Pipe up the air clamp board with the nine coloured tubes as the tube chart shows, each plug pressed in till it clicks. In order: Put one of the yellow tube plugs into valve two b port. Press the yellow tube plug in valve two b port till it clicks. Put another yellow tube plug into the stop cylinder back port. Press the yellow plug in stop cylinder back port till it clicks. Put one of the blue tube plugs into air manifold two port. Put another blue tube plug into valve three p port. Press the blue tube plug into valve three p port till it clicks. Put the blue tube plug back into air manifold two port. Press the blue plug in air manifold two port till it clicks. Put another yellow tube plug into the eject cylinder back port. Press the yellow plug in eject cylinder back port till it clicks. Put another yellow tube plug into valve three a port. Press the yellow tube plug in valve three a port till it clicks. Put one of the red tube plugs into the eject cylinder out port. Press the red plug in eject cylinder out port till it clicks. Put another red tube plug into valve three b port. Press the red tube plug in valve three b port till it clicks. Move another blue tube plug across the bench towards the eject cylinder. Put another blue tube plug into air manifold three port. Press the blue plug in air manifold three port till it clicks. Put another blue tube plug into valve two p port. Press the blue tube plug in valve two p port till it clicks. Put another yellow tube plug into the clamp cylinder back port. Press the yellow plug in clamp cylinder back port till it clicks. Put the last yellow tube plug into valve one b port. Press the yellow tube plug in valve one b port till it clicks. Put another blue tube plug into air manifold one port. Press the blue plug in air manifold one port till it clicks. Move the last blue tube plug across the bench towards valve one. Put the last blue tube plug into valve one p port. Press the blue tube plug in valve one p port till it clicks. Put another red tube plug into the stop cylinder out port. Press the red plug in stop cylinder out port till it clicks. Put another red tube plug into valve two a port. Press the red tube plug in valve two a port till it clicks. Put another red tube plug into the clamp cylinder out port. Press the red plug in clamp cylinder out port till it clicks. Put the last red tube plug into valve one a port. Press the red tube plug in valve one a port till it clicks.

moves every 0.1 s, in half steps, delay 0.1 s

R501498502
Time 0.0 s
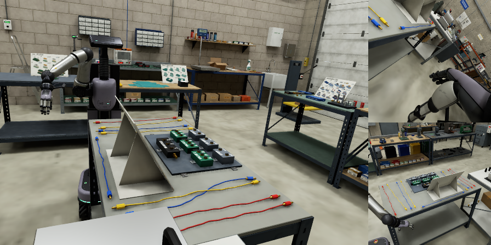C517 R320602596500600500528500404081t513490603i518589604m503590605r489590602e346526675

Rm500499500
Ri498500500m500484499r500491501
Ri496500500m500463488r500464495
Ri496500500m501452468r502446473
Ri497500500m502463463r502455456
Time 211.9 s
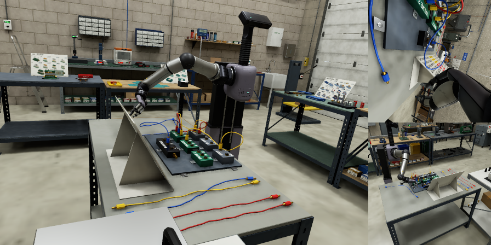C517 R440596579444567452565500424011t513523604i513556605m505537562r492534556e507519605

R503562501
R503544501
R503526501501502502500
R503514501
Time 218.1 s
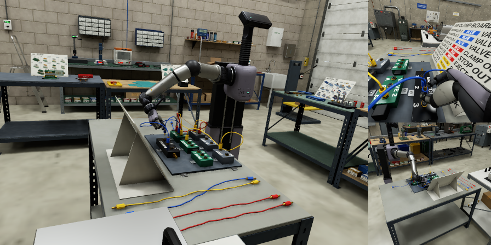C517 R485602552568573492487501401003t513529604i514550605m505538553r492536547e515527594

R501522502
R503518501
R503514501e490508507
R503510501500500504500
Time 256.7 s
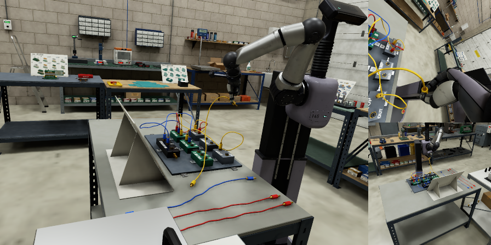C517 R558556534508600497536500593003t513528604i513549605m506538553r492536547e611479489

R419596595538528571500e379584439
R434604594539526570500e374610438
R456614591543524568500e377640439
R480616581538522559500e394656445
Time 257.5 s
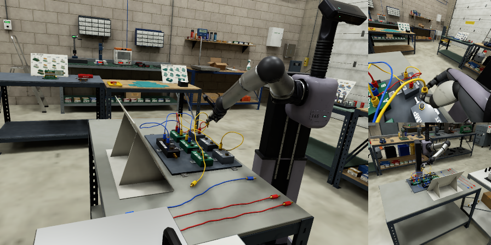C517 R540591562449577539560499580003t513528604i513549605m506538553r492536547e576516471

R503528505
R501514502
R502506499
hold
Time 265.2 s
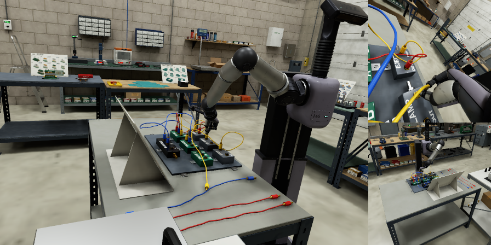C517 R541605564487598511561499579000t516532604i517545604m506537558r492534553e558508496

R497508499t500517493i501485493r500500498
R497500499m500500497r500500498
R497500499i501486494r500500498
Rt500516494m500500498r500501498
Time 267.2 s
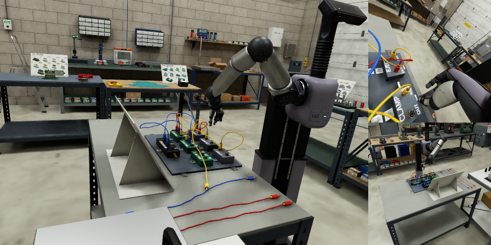C517 R545589556484598514566500575012t512522605i512556605m506537561r492534555e570497489

R480478339508542507500
R477492333499546498500m500500501
R477498333486550491500
R475500334472554485500e474504514
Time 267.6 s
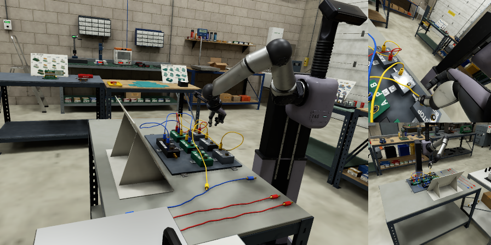C517 R542584530485597521583500556011t512523605i512556605m505537562r492534555e582499478

R474500337457554480500e452496537
R474500344443552478500e441490554
R477504354434548478500e436492563
R478514365425544483500
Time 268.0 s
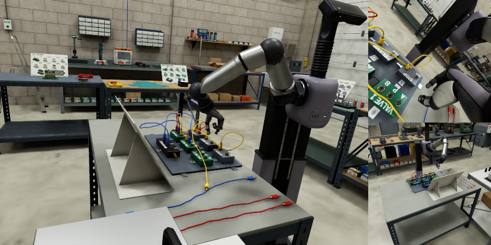C517 R538585503500600500596500529011t512523605i512556605m505536562r492534555e577499481

R480528373421540488500
R483548382418538491500e435528553
R485570390418536494500e429548549
R487584407425532499500
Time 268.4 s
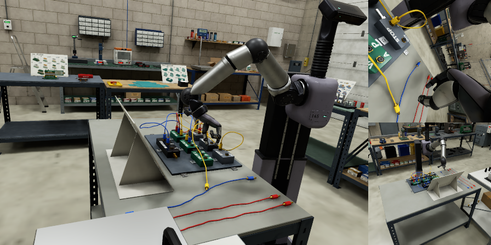C517 R535590480502590457600500506011t512523605i512556605m505536562r492534555e567499491

R490590426436526503500
R492578447454518504500
R496562463472510503500
R499540478486506503500
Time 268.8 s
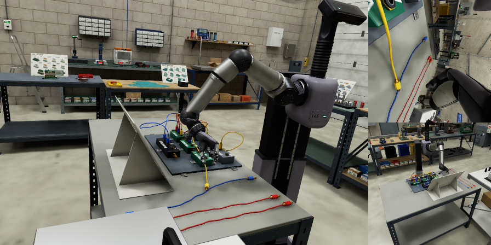C517 R533603467495570429600500492011t512523605i512556605m505536562r492534555e556509499

R501524486
hold
hold
hold
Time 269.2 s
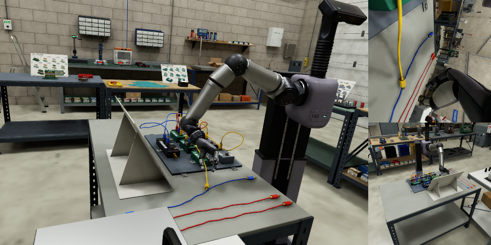C517 R533607465493567426600500490011t512523605i512556605m505536562r492534555e553514501

R502520499500502500500
R501542497500504500500
R501564497
R500572500
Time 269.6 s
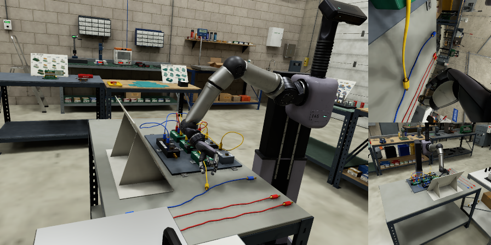C517 R533612464492567426599500489011t512523605i512556605m505536562r492534555e552516502

R501564502500502500500
R503548501
R503530501
R503518501
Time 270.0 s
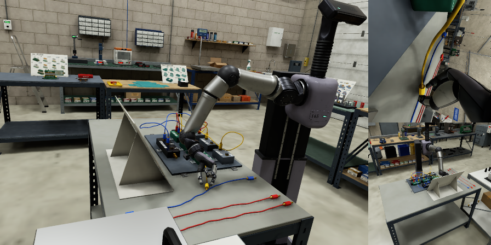C517 R532622464491567426599500488011t512523605i512556605m505536562r492534555e548525505

hold
R502502499
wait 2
Rt500505500i500496500
hold
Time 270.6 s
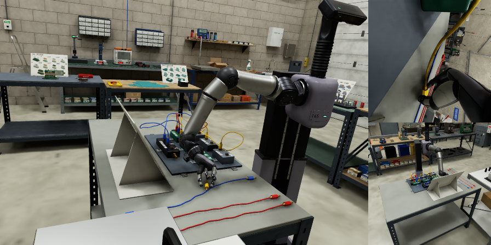C517 R532623464491567426599500488011t512523605i512556605m505537562r492534555e547527506

Rt500505500
Rt500505500i501495500
Rt500505500i501494500
Rt500505500
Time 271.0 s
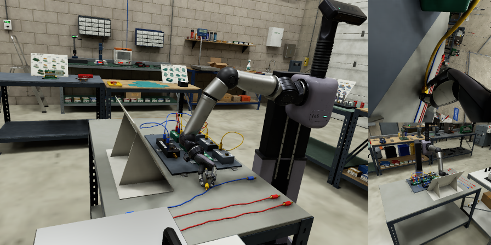C517 R533623464491567426599500488005t513528605i512555606m505537562r492534555e547527506

Rt500501499i501496499
Rt500506498i501491498m500500499
R500488500t501511496i502486496m500500497r500500498
R500466500503500501500t502516495i503482494
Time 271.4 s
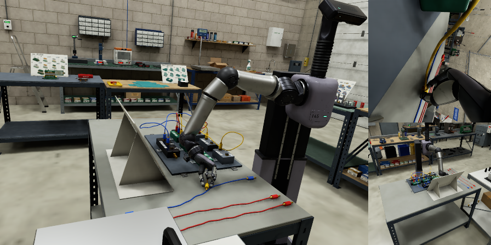C517 R533623464491567426599500488003t513530605i513554606m505537562r492534555e547527506

R501432497509492500500i503483494m500500497r500500497
R501398497522478499500m500500497
R501376497536464499500r500500498
R500370496548452501500m500500497r500500498
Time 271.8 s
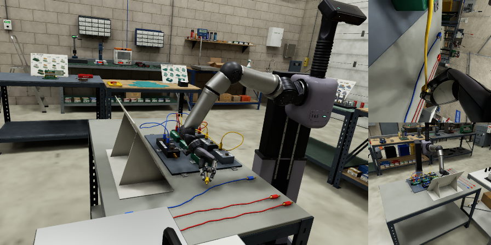C517 R532614464494570429600500492001t513531605i513552606m505537559r492534553e551519501

R498378505557446506500
R497392520560442511500m500500497r500500498
R497412542560440515500
R498434560558440519500m500500498r500500498
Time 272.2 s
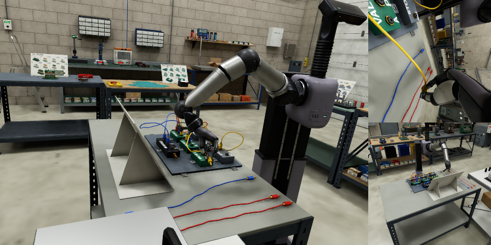C517 R532594466510589454598501522001t513531605i513552606m505537556r492534551e562508490

R498454573554440525500
R498470581552442529500m500501498r500501498
R499482584550442535500e575484449
R501490588547440538500
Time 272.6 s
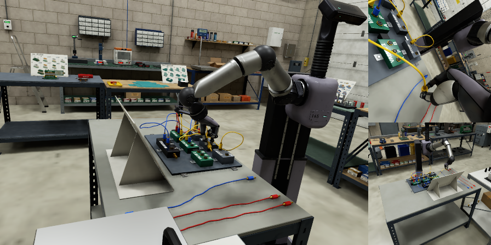C517 R531586478506599489584501555001t513531605i513552606m505537554r492534549e573504480

R502496589543440543500
R502500594540440545500t502516494r500501499
R502502598535440549500
R502506606530442552500
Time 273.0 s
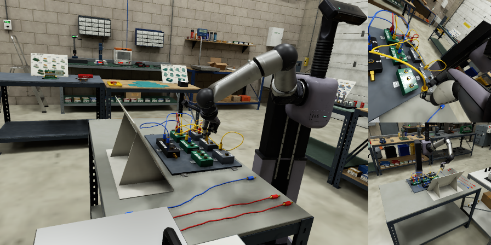C517 R530585494482597513560500580002t513531605i513552606m505538553r492535548e588502471

R503514607524444553500
R503524607520446550500
R503536596515454544500
R503550578509464534500
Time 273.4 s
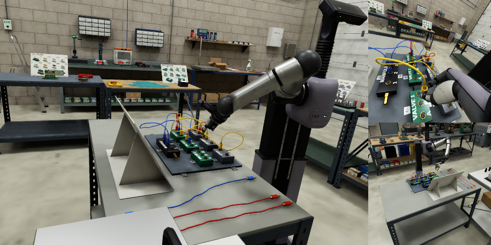C517 R529587511449585516530500595002t513531605i513552606m505538553r492536547e604507464

R503556553503478523500
R503554530502488512500
R503540514
R503526505
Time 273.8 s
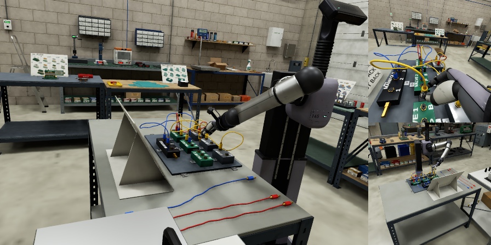C517 R528595521434575510514500599002t513531605i513552606m505538553r492536547e604520459

hold
R501506502
hold
hold
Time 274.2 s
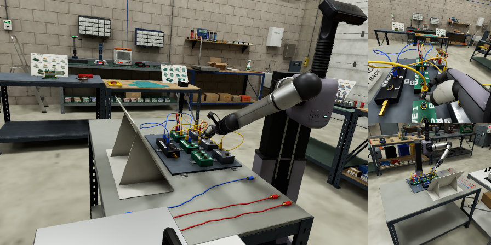C517 R529599522434574509513500599002t513531605i513552606m505538553r492536547e603524458

hold
R505506497501500502500
R507514496504500503500
R507524496
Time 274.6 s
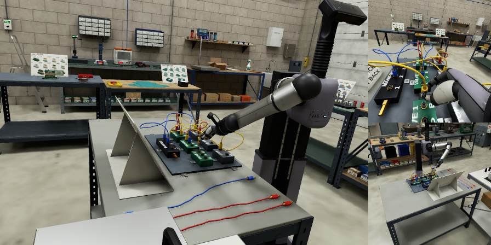C517 R529599522433574510514499599002t513531605i513552606m505538553r492536547e603524458

R505528497
R504526498
R503524501e504532495
R503518501e504530498
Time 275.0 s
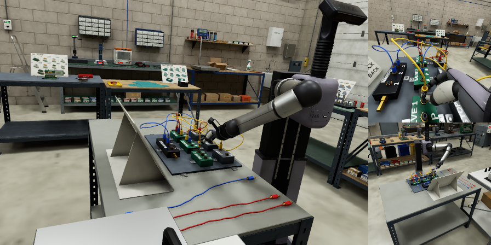C517 R529604521433573511514498599002t513531605i513552606m505538553r492536547e605529457

R503514501e502522499
R503510501501500497500e491500500
R500504500500500491500e478484505
R497500499498500474500
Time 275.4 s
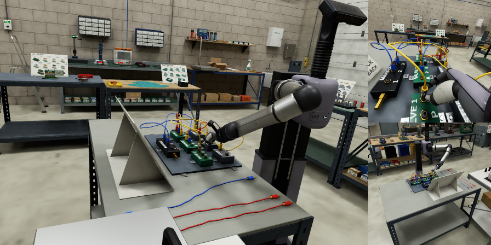C517 R529606521433574511514498599001t513531605i513552606m505538553r492536547e605533457

R494498501493502456500
R492498502491502444500
R493498504490500439500
R493500504490500439500
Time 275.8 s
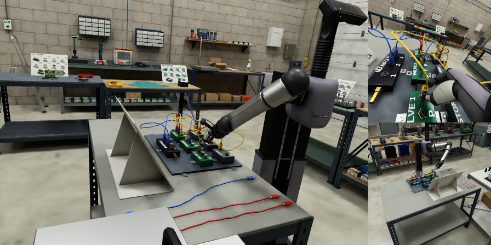C517 R529606521453588509514498599001t514531605i513552606m505538553r492536547e594521461

R495500503491500441500
R496500502494500458500
R498500501497500477500
hold
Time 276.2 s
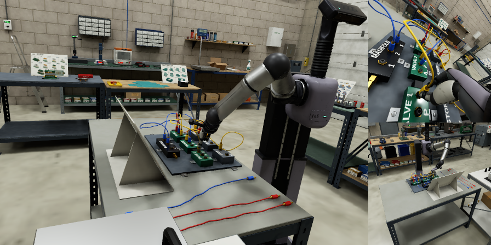C517 R528607522481598504514498599001t514531605i513552606m505538553r492536547e581510471

hold
hold
Rt499515494
hold
